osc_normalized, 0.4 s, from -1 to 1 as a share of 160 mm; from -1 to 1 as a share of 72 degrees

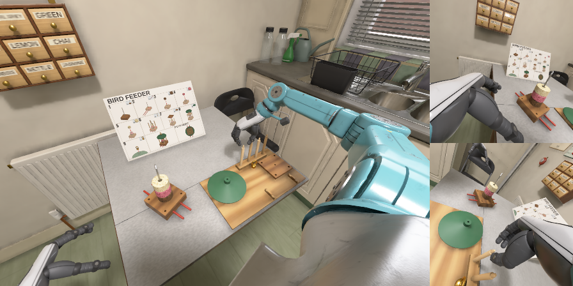R 429 -525 911, 0 0 -100, 70 71 0, 23, tips 15 28 124, 21 65 126, 4 66 125. L 454 32 895, 0 -82 -57, -100 0 0, 96, tips 15 12 123, 21 -106 124, 4 -106 125. Base. Head -45 41. Camera 130 -60 1368, 54 -54 -65, -70 -71 0

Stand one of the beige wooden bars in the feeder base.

[0.000, 0.000, -0.125, 0.000, 0.000, 0.000, 0.54, 0.000, 0.000, 0.000, 0.000, 0.000, 0.000, 0.000, 0.000, 0.000, 0.000, 0.000, 0.000, 0.000, 0.000, 0.000, -1.00, 0.000, 0.000, 0.000, 0.000, 0.000, 0.000, 0.000, 0.000, 0.000, 0.000, 0.000, 0.000, 0.000, 0.000]
